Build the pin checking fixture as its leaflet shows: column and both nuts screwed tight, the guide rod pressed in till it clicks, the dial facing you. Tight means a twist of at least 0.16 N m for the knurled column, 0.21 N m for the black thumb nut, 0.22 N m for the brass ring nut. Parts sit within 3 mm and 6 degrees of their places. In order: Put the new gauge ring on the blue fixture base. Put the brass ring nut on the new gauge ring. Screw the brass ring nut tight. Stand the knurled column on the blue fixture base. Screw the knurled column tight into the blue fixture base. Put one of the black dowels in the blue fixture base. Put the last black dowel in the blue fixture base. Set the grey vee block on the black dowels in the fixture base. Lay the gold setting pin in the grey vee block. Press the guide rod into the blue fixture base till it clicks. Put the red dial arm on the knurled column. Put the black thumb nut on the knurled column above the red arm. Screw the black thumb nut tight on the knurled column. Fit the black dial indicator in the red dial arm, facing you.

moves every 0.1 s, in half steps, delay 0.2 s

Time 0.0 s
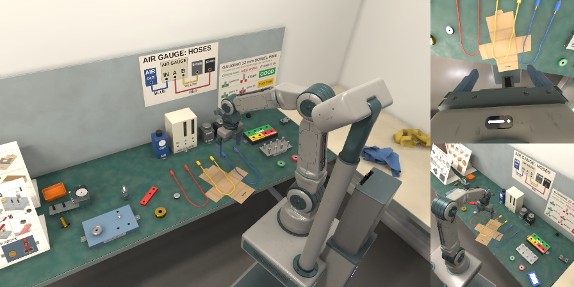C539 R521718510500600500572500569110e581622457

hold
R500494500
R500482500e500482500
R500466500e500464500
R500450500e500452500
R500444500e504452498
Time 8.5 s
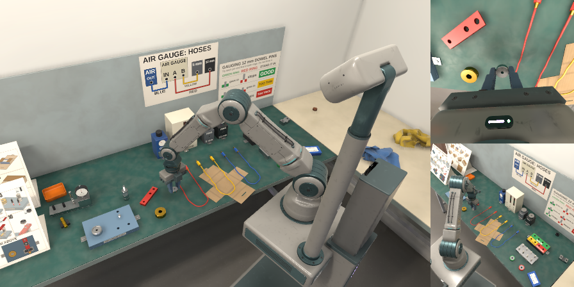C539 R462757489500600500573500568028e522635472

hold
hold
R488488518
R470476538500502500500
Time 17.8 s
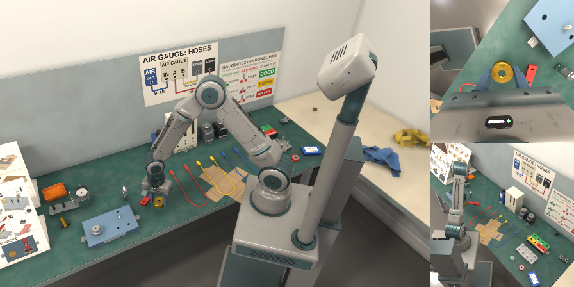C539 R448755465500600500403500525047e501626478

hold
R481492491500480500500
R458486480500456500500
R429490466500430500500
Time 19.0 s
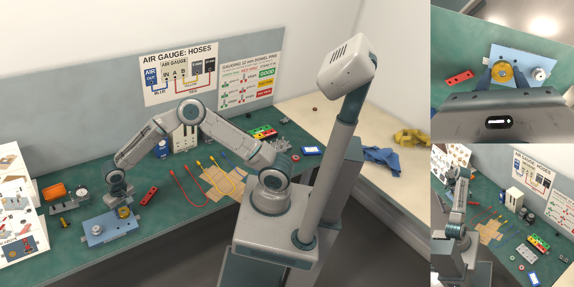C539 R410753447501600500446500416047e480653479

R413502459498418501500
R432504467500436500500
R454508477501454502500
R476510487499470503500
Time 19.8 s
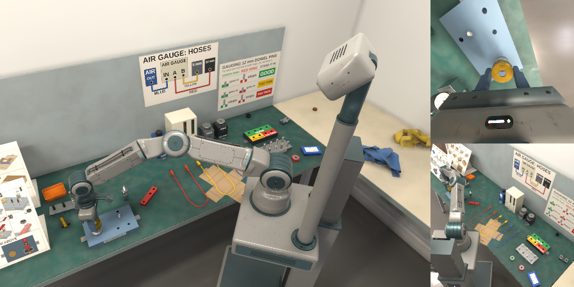C539 R389756436500600500516500401047e469675467

hold
hold
hold
R500514500
R501528502
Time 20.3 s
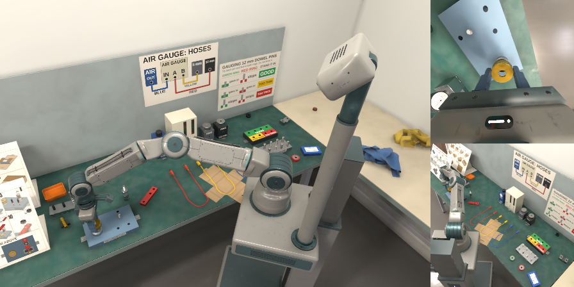C539 R389756436500600500517500401047e469676466

R501532502501500502500
R500520500
R500512500
R500506500500506500500
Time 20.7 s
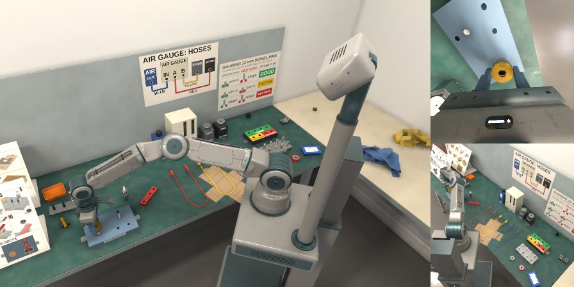C539 R389761436500600500517500401047e469678466

R499502498500544500500
R499502498498586501500
R499502498498610501500
R499502498498614501500e499496494
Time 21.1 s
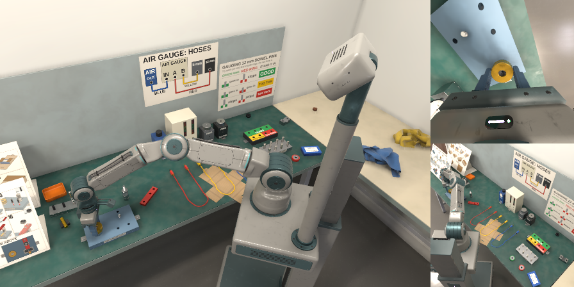C539 R389762437499600500498500400047e469678466

R499502498498614501500
R499502498498614501500
R500502500498614501500
R500502500499614503500
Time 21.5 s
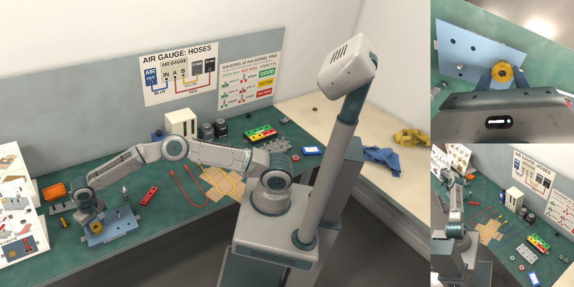C539 R389762437500600500434500425047e469677464

R499502498499614503500
R499502498501614502500
R499502498500614500500
R499502498499612503500
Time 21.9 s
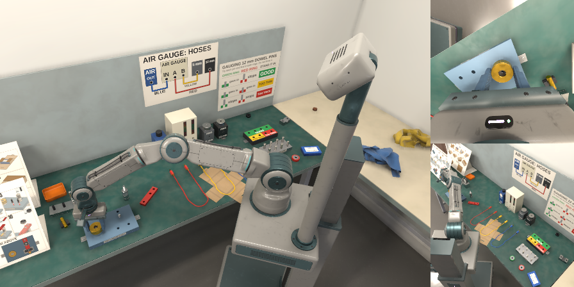C539 R389762437500600500400500505047e469674460

R500502500499612503500
R500502500500614500500
R500502500500614500500
R500502500500614500500
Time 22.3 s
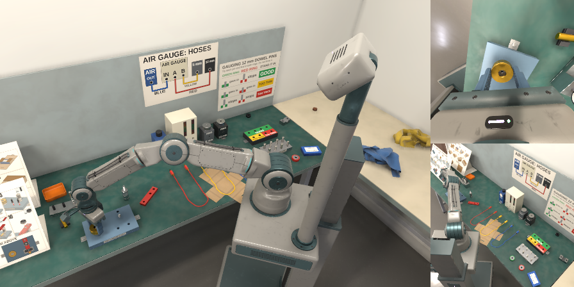C539 R389762437499600500427500568047e469673458

R499502498500614500500e502498486
R499502498500614500500
R499502498500614500500
R499500498500614500500
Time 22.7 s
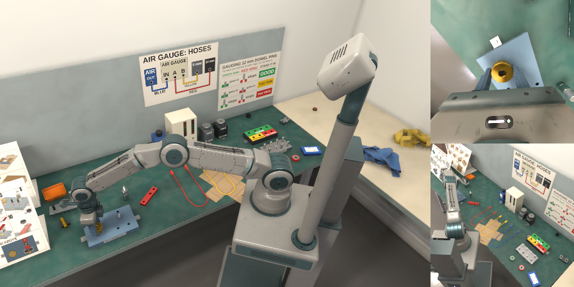C539 R389762437500600500508500600047e470672453

R499500498500614500500
R500500500501614502500
R500500500501614502500
R499500498500614500500
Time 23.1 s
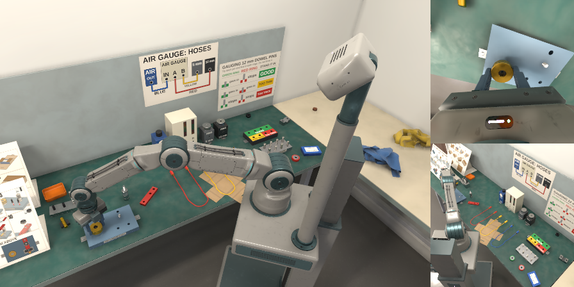C539 R389762437500600500570500571047e470671450

R499500498498614501500
R499500498499612503500
R499500498501612502500
R499500498501614502500
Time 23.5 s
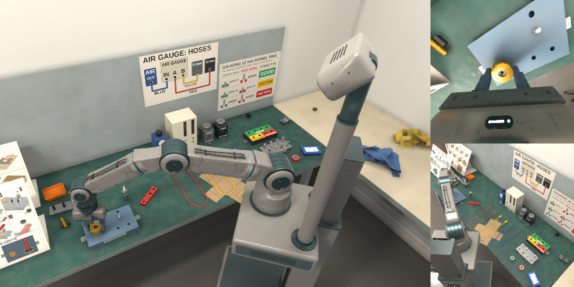C539 R389762437500600500599500489047e470671445

R500500500501614502500
R500500500501610502500
R500500500501586502500
R499500498501560502500
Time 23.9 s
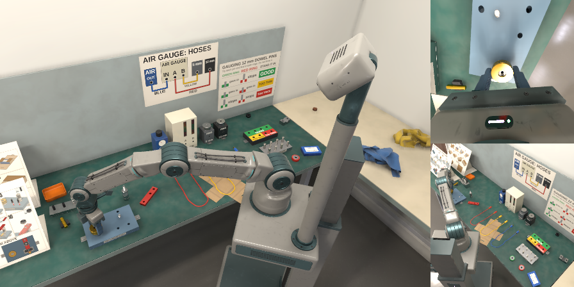C539 R389762437500600500562500421047e471672441

R499500498501546502500
R499500498501544502500
R502502499500542500500e503508472
R503502501500538500500e504518452
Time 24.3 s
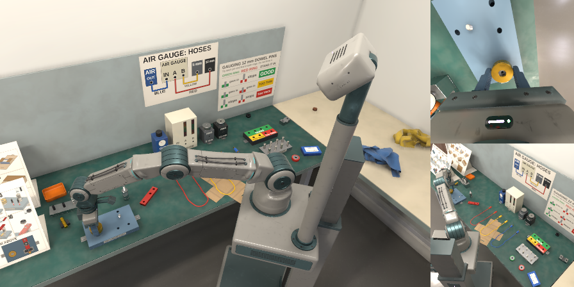C539 R389762437500600500522500402047e471672439

R503502501502532499500e508532437
R503502501502528499500e508542437
R502502504502526499500e508560437
R502502504502524499500e507580439
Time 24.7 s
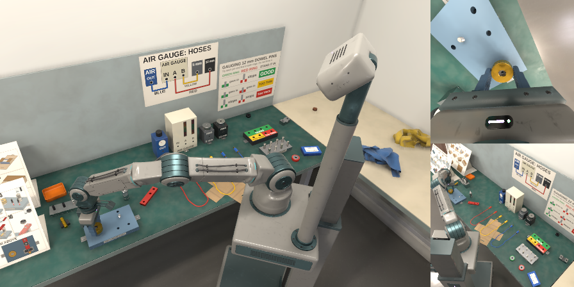C539 R389762437499600500496500400047e473677428

R500500500502518499500e510590449
R499500498
R499498498503502501500e503526488
Re502506495
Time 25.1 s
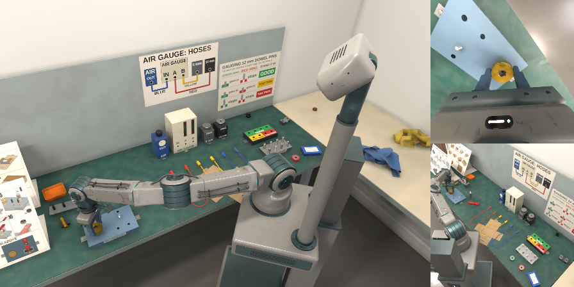C539 R389762437500600499482499402047e474689420

hold
hold
hold
R500474500
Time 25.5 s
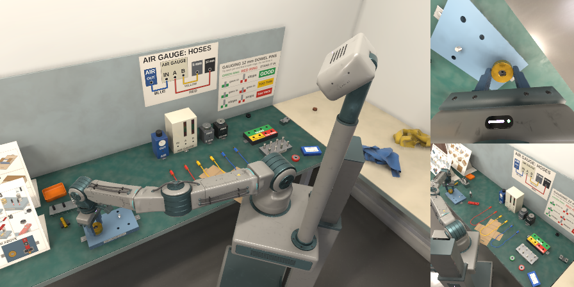C539 R389762437499600500481500402047e474692418

R500452500
R500448500
hold
hold
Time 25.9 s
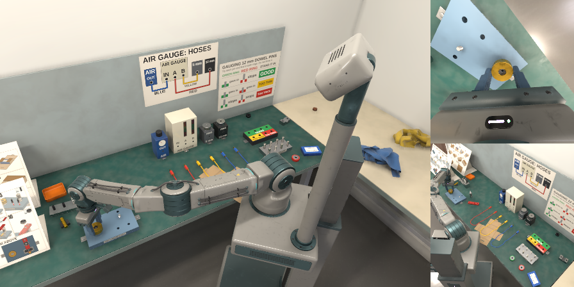C539 R389759437500600502481502402046e475690418

R501502502497500499500
R500506500497492499500
R501500502500454500500e498504501
R501498502500412500500
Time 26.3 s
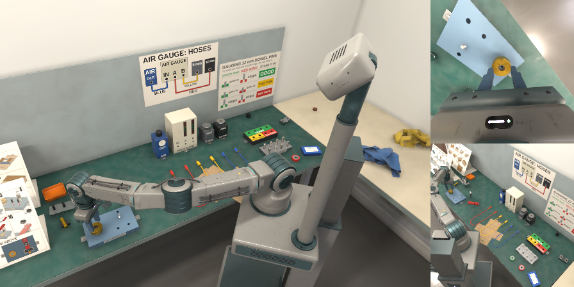C539 R389756436500600500481500402038e475688418

R500502500500388500500
R501500502500382500500e499492503
R500500500500380500500
R500500500502380499500
